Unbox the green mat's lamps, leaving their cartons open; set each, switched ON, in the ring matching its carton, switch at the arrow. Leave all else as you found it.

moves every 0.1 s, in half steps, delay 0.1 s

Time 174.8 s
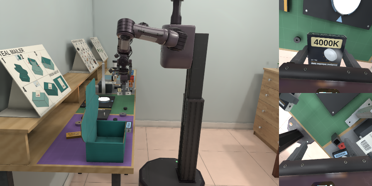C516 R471584658500599486411506545102e507493728 L473600608501599511479490597088e483497535

R494482464491440511500 L486466467526450490500
R494480464490440512500 L484472466527450489500
R494482464490438512500 L481478463528450485500
R494482464490440512500e490488487 L481480461528450482500e557520422
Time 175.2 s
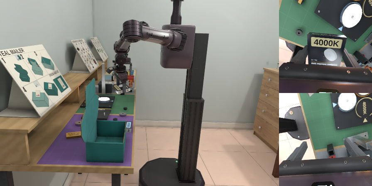C516 R469580650500598479400500499102e505492726 L469594600501595532443475578088e494501513

R495482465490440515500e492486488 L480482458527450480500
R495482465489440517500e493490489 L480484458528452479500
R495482465489440517500 L480484458529454475500
R494482466490442518500 L479484457529456472500
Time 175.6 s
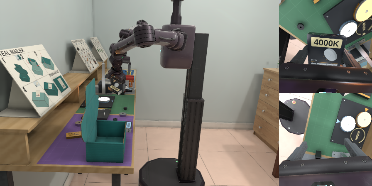C516 R467577642500596471412486455102e504489724 L464591591501586552414474545088e508506499

R495482465489442519500 L478482458527458470500
R494482466489442522500 L479480459527458470500
R494482466489442522500e492488488 L484480463524464471500
R495482465489442522500e492486488 L487480471522472474500
